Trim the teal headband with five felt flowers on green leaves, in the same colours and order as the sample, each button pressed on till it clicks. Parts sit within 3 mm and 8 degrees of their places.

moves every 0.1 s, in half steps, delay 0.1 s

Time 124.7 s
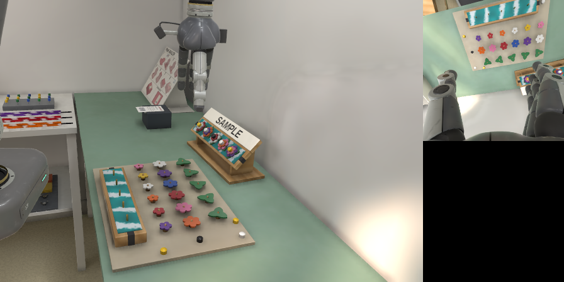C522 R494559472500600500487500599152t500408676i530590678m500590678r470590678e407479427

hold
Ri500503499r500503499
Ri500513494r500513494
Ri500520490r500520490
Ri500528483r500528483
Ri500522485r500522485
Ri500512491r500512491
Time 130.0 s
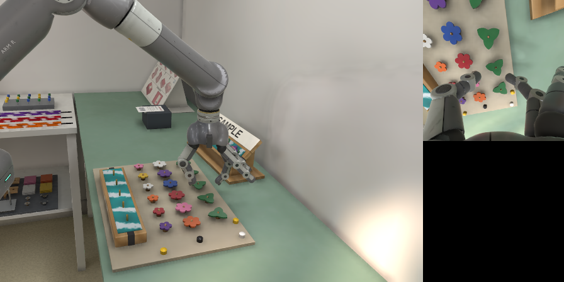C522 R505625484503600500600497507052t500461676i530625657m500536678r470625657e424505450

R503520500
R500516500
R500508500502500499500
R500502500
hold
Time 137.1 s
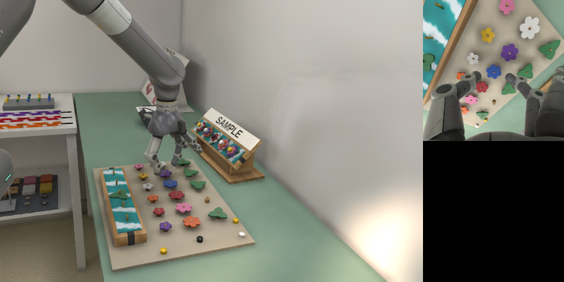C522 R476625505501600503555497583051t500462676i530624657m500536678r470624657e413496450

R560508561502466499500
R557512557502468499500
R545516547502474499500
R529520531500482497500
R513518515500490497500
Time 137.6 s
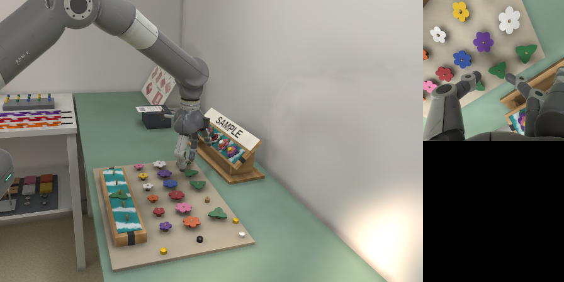C522 R490628520500600503529497596051t500462676i530625656m500536678r470625656e426511458

R503514505
hold
R500502500
R500500500
hold
hold
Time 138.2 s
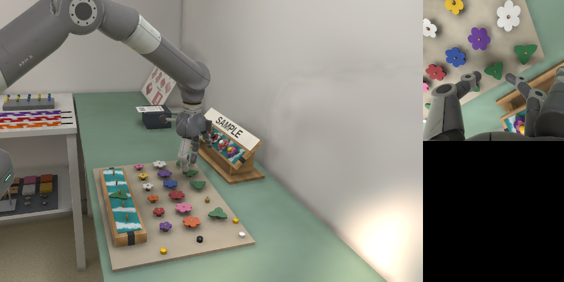C522 R491630521501600503527497596051t500462676i530625656m500536678r470625656e427514460

R500516500
R500530500
R500532500
R500524500t500504500m500495500
R499516498t500505500m500494500
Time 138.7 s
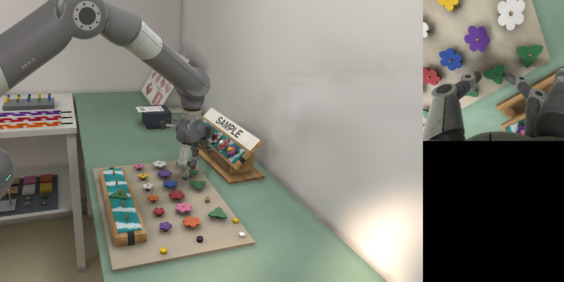C522 R491636521501600503527497596051t500462676i530625656m500536678r470625656e429516461

R499510498t500505500
Rt500505500m500494500
Rt500501500i500499501m500497499r500499501
Rt500504499i500496504m500492498r500496504
R500502500t500507498i500493506m500488496r500493506
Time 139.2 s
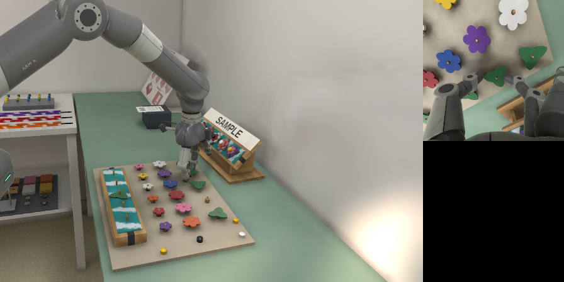C522 R491638521501600503527496596043t500466676i530625657m500532678r470625657e429517461

Ri500493506m500487497r500493506
Rt500508498i500492506m500487497r500492506
R500488500i500492506r500492506
R500468500i500492506r500492506
R486456490i500492505r500492505
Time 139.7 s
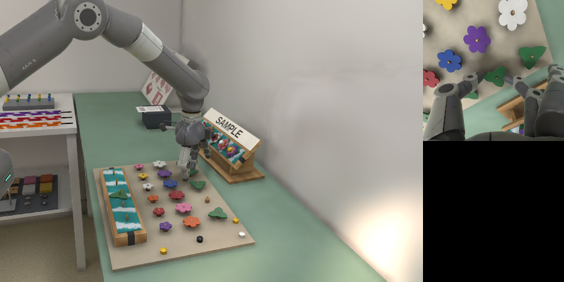C522 R491636521501600503527497596041t500466676i530614666m500530678r470614666e429516461

R460458472500498500500i500492505r500492505
R437466456500496500500i500493504r500493505
R422474445500494500500i500492504r500492504
R415480438500494503500r500496502
R412482437500494503500i500494503r500500499
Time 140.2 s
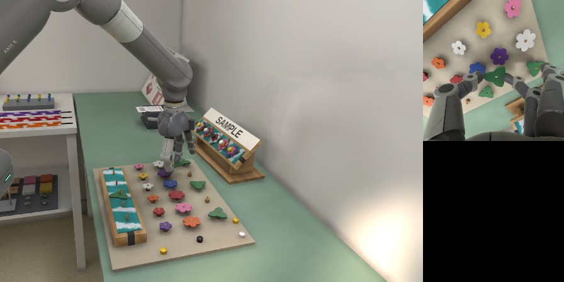C522 R476627511502600504523496597041t500466676i530602673m500530678r470601674e420502453

R410484438498494501500i500494503r500497501
R409484437498494501500
R410486438498494501500r500494503
R410490438498494501500
R419494444500494503500
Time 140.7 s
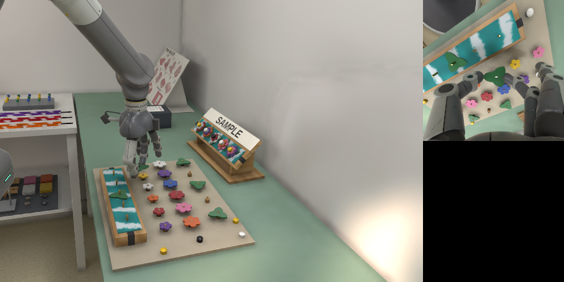C522 R452623494502600504518496598041t500466676i530595676m500530678r470597675e402487440

R436500454500494503500
R460506472
R483512490
R497512500
hold
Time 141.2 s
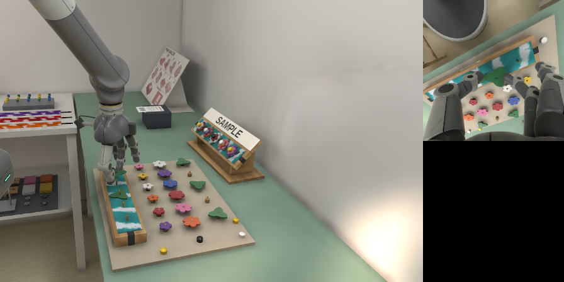C522 R440624485501600504514496599041t500466676i530595676m500530678r470596676e393482433

R503502500498500501500
R500500500
R500500500
hold
hold
hold
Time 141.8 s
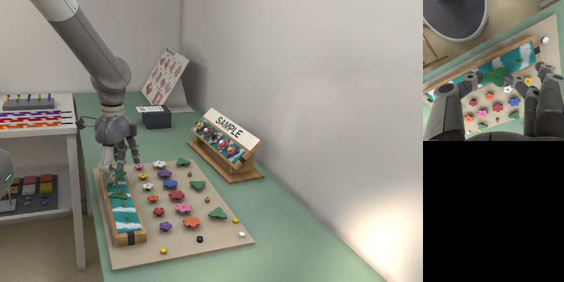C522 R440624485500600503514497599041t500466676i530595676m500530678r470596676e394483434

R500510500
R500522500500502500500
R500522500
R500514500t500506499m500491498r500499500
R499508498t500502499m500497499
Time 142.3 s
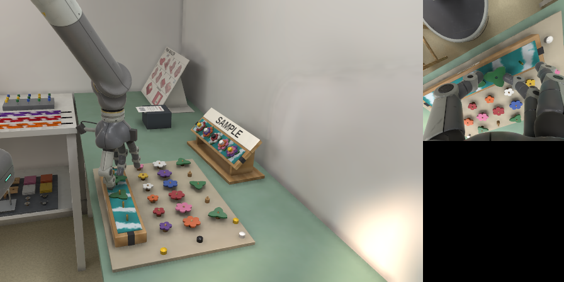C522 R440628485500600503515497599041t500466676i530595676m500530678r470596676e396484436

R500506500t500499500m500501500r500501500
Rt500498500m500502500r500501500
Rt500497500m500503500
Rt500496500m500503500
Rm500503500
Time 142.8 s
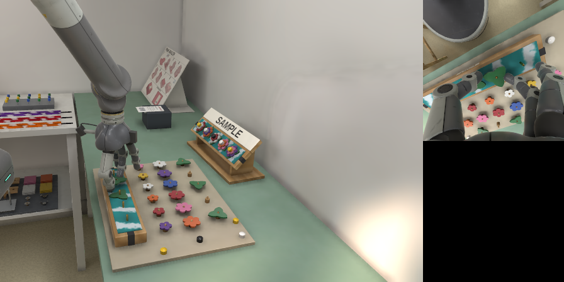C522 R440629485500600503515497599046t500464676i530595676m500533678r470596676e397484436

Rt500498500i500514492r500514492
R500498500i500519489m500502500r500520488
R502490503500498500500i500520488r500520487
R508480511500496500500i500517488r500515489
R524482530500492500500i500512491r500510492
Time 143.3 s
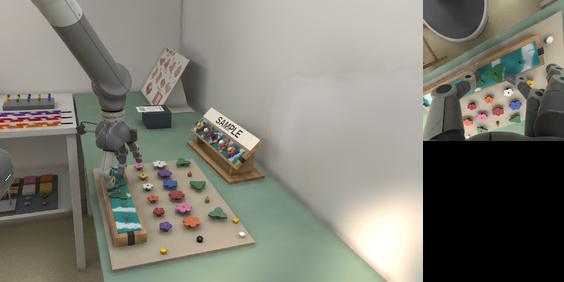C522 R440628486500600503514497599051t500462676i530614665m500536678r470615664e397484436

R539490548500488500500r500507494
R553496568500482500500i500504497
R559496581500480500500
R561498584500480500500r500501499
R563500583502478499500i500501499
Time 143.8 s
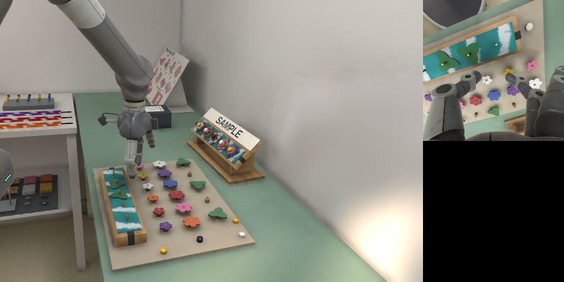C522 R453625503500600503500497600052t500462676i530623658m500537678r470624657e405489442

R563502583502478499500i500502498
R563502583502480499500
R561504584502480499500
R563506583502478499500
R563506583502478499500
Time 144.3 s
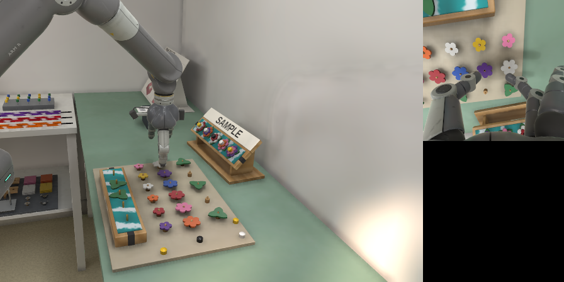C522 R470626526499600503479497598052t500462676i530623659m500537678r470624657e419503455

R560508582502480499500
R550512568502484499500
R536514548500488497500
R519512523502494496500
R506512508503498498500
